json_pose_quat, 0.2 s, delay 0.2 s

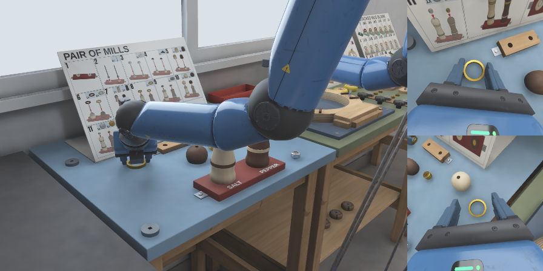R 584 -185 41, 46 54 -70, 76 -65 0, 73. L 619 224 9, 61 -36 -71, -51 -86 0, 47. Base. Camera -141 687 422, 68 -63 -38, -67 -74 0
{"right": {"position": [0.584, -0.185, 0.041], "rotation": [0.159, -0.838, -0.388, -0.350], "gripper": 0.073}, "left": {"position": [0.619, 0.224, 0.009], "rotation": [0.099, 0.892, -0.243, 0.369], "gripper": 0.047}, "base": [0.000, 0.000, 0.000]}

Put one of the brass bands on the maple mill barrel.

{"left": {"position": [0.605, 0.219, 0.031], "rotation": [0.099, 0.892, -0.243, 0.368], "gripper": 0.037}}
